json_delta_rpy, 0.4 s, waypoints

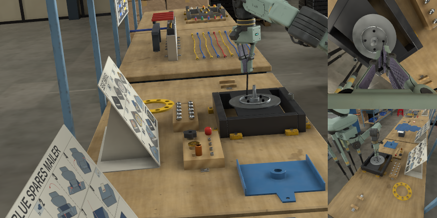R 556 -63 185, 0 0 -100, 73 -69 0, 4. Base. Camera 797 1758 614, 4 -96 -29, -100 -1 -9

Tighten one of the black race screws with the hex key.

{"arm": {"position": {"x": 2.2, "y": 3.4, "z": -0.8}, "rotation": {"roll": 0.0, "pitch": 0.0, "yaw": 0.1}, "grip": 0.00}}
